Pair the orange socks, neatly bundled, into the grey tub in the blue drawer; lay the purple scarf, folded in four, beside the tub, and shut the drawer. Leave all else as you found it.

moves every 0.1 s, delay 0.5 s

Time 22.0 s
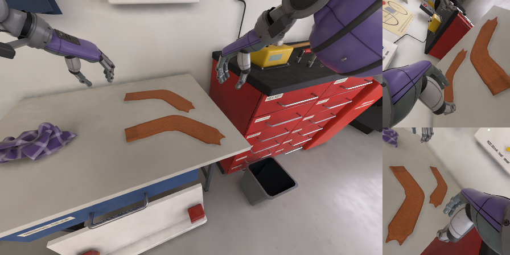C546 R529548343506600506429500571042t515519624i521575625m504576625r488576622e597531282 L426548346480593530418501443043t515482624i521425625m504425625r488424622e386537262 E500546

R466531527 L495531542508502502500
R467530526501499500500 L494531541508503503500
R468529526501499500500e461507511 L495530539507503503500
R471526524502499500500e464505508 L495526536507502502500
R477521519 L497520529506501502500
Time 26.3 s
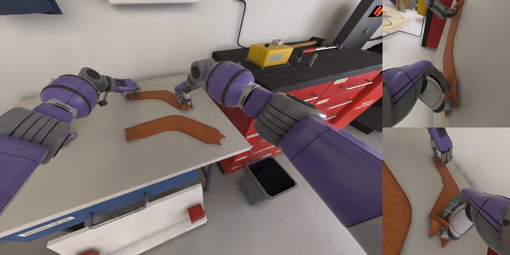C546 R490593378504599511426496567023t514526624i521563626m504563625r488563622e549547298 L421593397481579558412512455022t513473624i520436626m504437625r488437622e420551289 E500546

R499505503t501505500i500493499m500495500r500494500 L503504500t502493500i500507500m500505500r500505500
R498505502t501505500i500493499m500494500r500494500 L502504500500501499500t502494500i500506499m500506500r500505500
R498505502t501505500m500494500r500494500 L503504501t502494500i500507498m500506500r500506500
R499505502t502505500i500496499m500494500r500495500 Lt502492499i500504498m500506499r500506500
R499505502t502502499i500499499m500499499 Lt503490497i500506498m500503498
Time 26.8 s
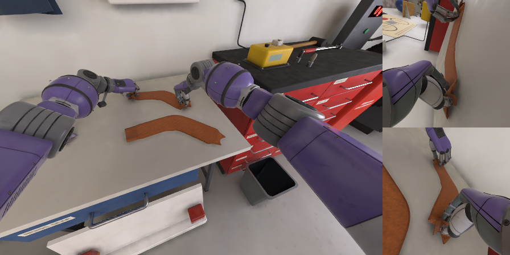C546 R489593379502599512426493567010t514531624i521555626m504557626r488556622e548547298 L422593398488579561410518459009t513468625i521444626m504444626r488444622e423549291 E500546

Rt502508498i499495498m500497498 L500504500t504483495i499509497m500505497
R500505501t503514496i499492497m500495497 Lt504479493i499512495m501507496
Rt503518495i499491497
hold
hold
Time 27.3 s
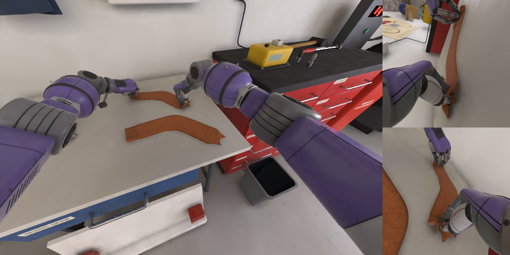C546 R488593380502599512426493567000t513535625i521550626m504550627r487548622e547547298 L423593398490578562410520460001t512465626i521450626m504449627r487452622e425547292 E500546

hold
hold
hold
R502495499500499500500 L501496497499499501500
R505485498 L504486494499498501500
R508471496500498500500m501495498 L508472490499498501500e466510479
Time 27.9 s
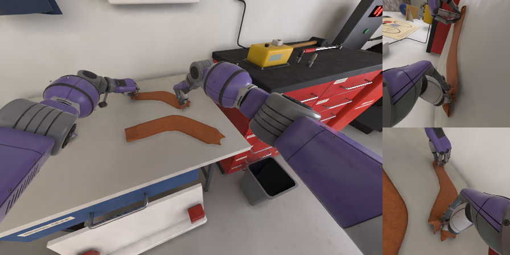C546 R488593380502599512426493567000t514537625i521549625m503549625r488547622e546547298 L423593398490578562410520460000t513464625i524451625m504448627r488453622e424548292 E500546

R510463493500498500500 L512462487500498501500t503482494i496509496m500507496
R513460492500498500500e520481502 L514460485500497501500t503484495m500506497
R514461492500497500500e521482500 L515462483499496500500t503485496i497508497
R518465489499496500500e523484499 L518466479499496500500t503484495i498510496
R523469486499496500500 L523469473499495500500t503485495i499509496
R528475483499496499500 L529475467499495501500t503484495i498510496
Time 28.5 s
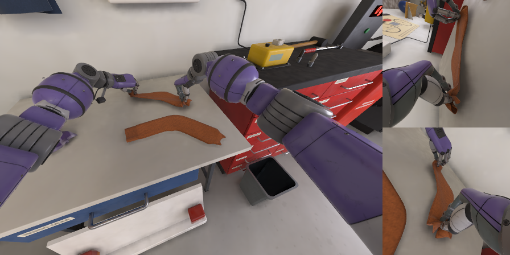C546 R491585378502599512425493565000t514537625i521550625m504548626r488547622e550545298 L426585395487579560411518458000t513464625i524451625m504448627r488453622e415553286 E500546

R531482481499495499500 L532481464498494501500t504482494i498511496m501507497
R531486481499495499500 L532486464498494501500t504481494
R530488481499495500500 L530488465498494501500t504480493i499512495
R524491485499496500500 L525491471499496501500m500507496
R517494489 L517494480499497500500
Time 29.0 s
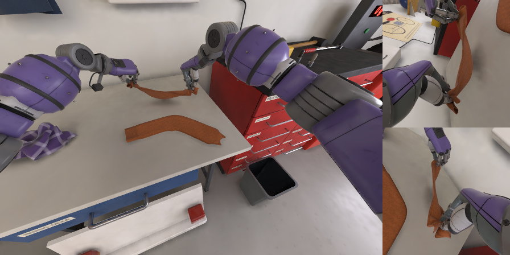C546 R500567373502599513421494561000t514537625i521550625m504548626r488547622e563537297 L435567384481579558415516450000t513464625i522450626m504448627r488453622e402549278 E500546

R509497494 L510497489
hold
R501500500499499500500 Lt504483495i500508497m500505497
R500500501 Lt503487497i500506498m500504498
hold
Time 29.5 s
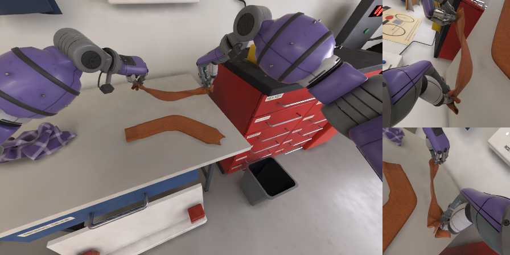C546 R514560364502599512416495555000t514537625i521550625m504548626r488547622e578537293 L449560366474579555419513442000t512465626i521451625m504449627r488453622e397548274 E500546

hold
Lm501505498
hold
hold
hold
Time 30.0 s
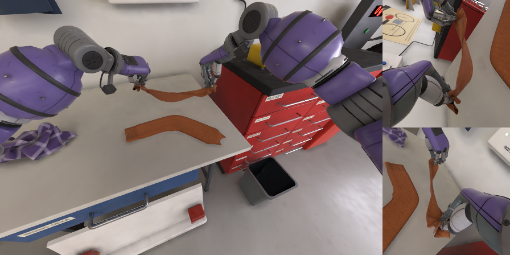C546 R516560363501599511416495554000t514537625i521550625m504548626r488547622e580537292 L451560365474580554420513442000t513465626i522451625m503449626r488453622e397548274 E500546

R500502499 L500501499500499500500
R499510494500498499500 L499509494499497501500
R499519487500496499500 L499519487499494502500
R499525480500495499500 L499526479499493502500
R499527474499495500500e518515488 L498527473499494501500t503486496
R499527469e521513486 L497526469t503485495i498508497m500506497
R499524466 L497523467t503483495i498509497
R500523465 L498523465t503482494i498510496
R500522466500500500500 L498522466t504480494m501507497
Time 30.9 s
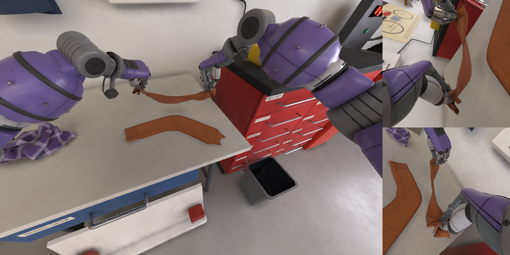C546 R516564360502599511414496551000t514537625i521550625m504548626r488547622e582539291 L451564362470580552422511438000t513465626i522450625m504449627r488453622e397550272 E500546

R499522471 L499522471t504479493i499512495m501507496e488502479
R498522477 L501522477e493502485
R496522485 L503523485e498505491
R494523491 L505523491t503482494i498510496e502508496
R494521495 L506521495t503486496i498508497m501505498
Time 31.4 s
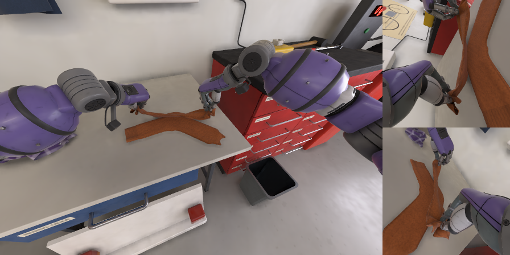C546 R515577345502599511412496548000t514537625i521550625m504548626r488547622e592546284 L449576346467580550426511434000t512464626i521450626m503449627r488453622e390554262 E500546

R495518497m500496498 L505519496t503488497i498507498r500499500
R498512497t502507497i499498499m500504499r499507501 L502512497t502495498i499499500m500497499r499492501
R502505498t501492500i500514502m500515501r499521502 L498504498t502508499i500485502m500489499r499481501
R504502497t501481500i500525500m500525501r499526500 L496502498t502517499i500477501m500477499r499473500
R504502497t501478500i500524499m500521500r500519500 L495502498t502519499i499473499m500481499r500479499
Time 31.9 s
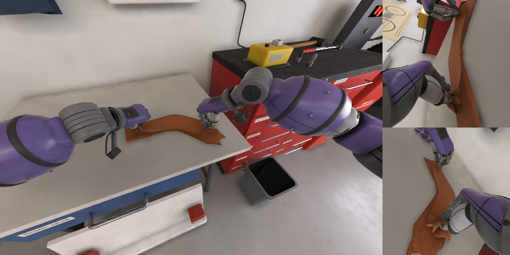C546 R514588334502599511412496548000t514537625i521550625m504548626r488547622e596552279 L450588336467580550426510434000t513464626i523450626m504449627r488453622e386557254 E500546

R504502498t501480500i500522498m500514499r501508498 L495502498i499476496m500486500r501489499
R505502498t501486499i500515498m501508499r501506499 L495502498i499482496m500494500r501495499
R505501498i500510499m500504500 L495500498i500489497
R505501498m500502500 L496500498t501502500i500500501
R505501498t500500501r500499500 L496500498i501506502
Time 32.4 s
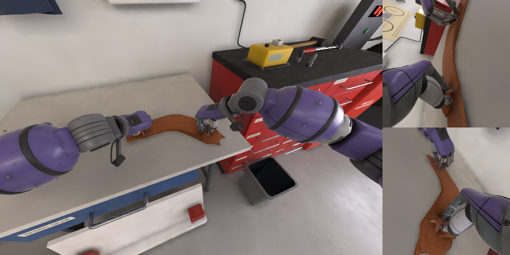C546 R513593333502599511412496548013t515532624i521559626m504561626r486564623e597554278 L451593334467580550426511434015t514470625i521442628m504438626r486436623e386559253 E500546

R505501498t500509500i500496501m500499500r500497500 L495500498t501499500i501502502r500501500
R505501498t500515500i500492501m500497500 L495500498t501494500i500502501m500502500r500503500
R505501498t501517498i500489500m500496499 L496500498t501489499i500503500m500503499
R504501498i500492500r500499500 L496501499t500490499m500504499
R504501498t501505499m500496500r500497500 L496501499t499505501i500503500m500498500r500498500
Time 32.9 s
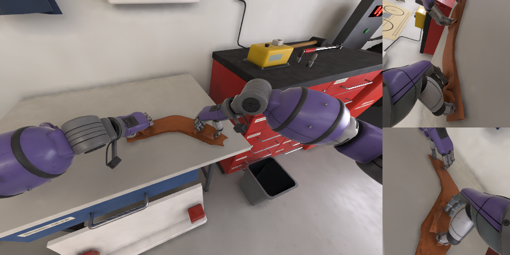C546 R515593331502599511412496548052t515513623i521583624m504576625r487577622e598554276 L449593333467580550426510434048t515483624i520416623m504424625r487423621e385558251 E500546

R504500498t500499500r500496500 L495500498t499509501r500497500
R504498498t499496501i500499500r500496500 L496498497
R503489499r500497500 L498489498t500506500i500501500m500499500
R501477500t499497501r500498500 L499477500t500503500
R495469503t500497501r500498500 L497466502t500501500
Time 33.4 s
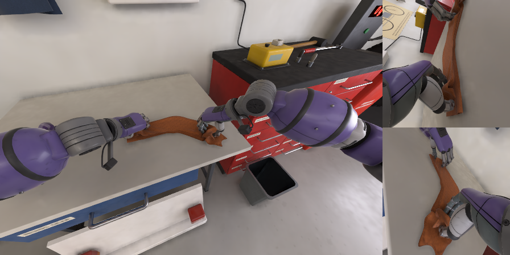C546 R518593330502599511412496548028t516530622i521574625m504573624r487574622e600554274 L446593332467580550426510434035t516474623i521422625m504427625r487426621e383556249 E500546

R488471505499498500500t500489501i500503500m500506500r500508500 L494463503498500499500t500496500i500502500m500503500r500502500
R480480510498493500500t500490501 L489468505493499495500t501497500i500501500m500501500r500506500
R474490513497488500500e475493523 L485474508488499490500t501493500i500503500m500502500
R468498515497485500500 L482478510486500487500t500497500i500503500m500503500r500502500
R463500518497485500500 L480477511486500486500t500496500m500502500
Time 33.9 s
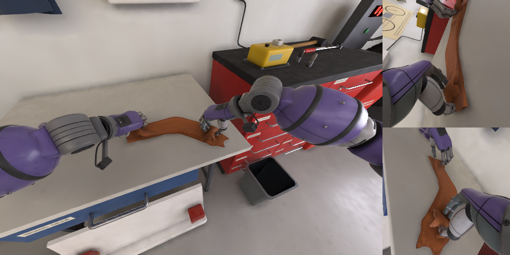C546 R519588329502599511412496548029t515528623i521573625m504570625r487569622e602552274 L445588331467580550426510434045t515484624i521424625m504424625r487423621e382553247 E500546

R461502519497485500500 L479476512486500486500t499500500
R460502519497485501500 L479476512485500486500t500497500i500501500m500501500
R461502519497485501500 L480478511485500486500t500501500
R464501517497486500500 L481480510487500488500
R471501513498489500500 L485484508490500490500
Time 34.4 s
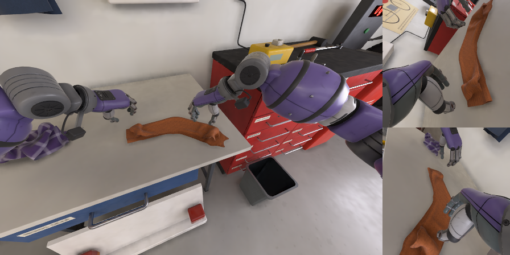C546 R508580334500600508406498534044t515518624i521576625m504576625r487576622e591548284 L439573333477590537427509432037t515478624i521426625m504426625r487428621e380545248 E500546

R480500509499492500500 L490488506493500493500
R490501505 L495494503496500497500
hold
R500500501 L500500499
hold
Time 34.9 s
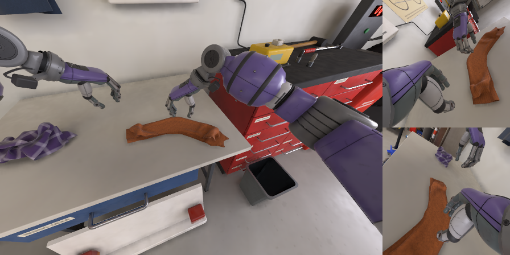C546 R487581344499600500400499506044t515517624i521576625m504576625r487576622e562546296 L429561339501599512429509430035t515478624i521428625m504428625r487427621e383542255 E500546

hold
R502508498
R504517496
R505523495
R504523495e508511496
